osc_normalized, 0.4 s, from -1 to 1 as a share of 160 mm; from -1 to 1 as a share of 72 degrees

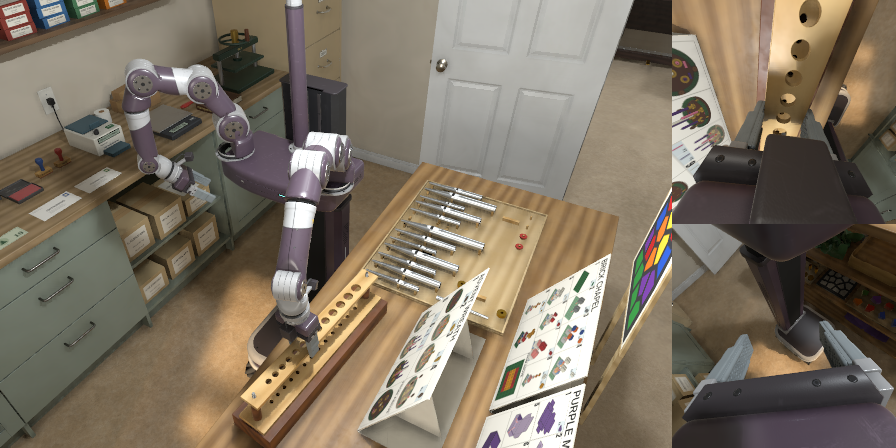R 148 -261 151, -56 48 -68, 65 76 0, 94. L 531 373 142, -10 5 -99, -10 -99 -5, 52. Base. Camera 1147 818 1147, -67 -38 -63, -49 87 0

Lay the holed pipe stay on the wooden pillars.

[0.000, 0.000, 0.000, 0.000, 0.000, 0.000, -1.00, 0.001, -0.003, -0.028, 0.000, 0.000, 0.000, -0.40, 0.000, 0.000, 0.000]
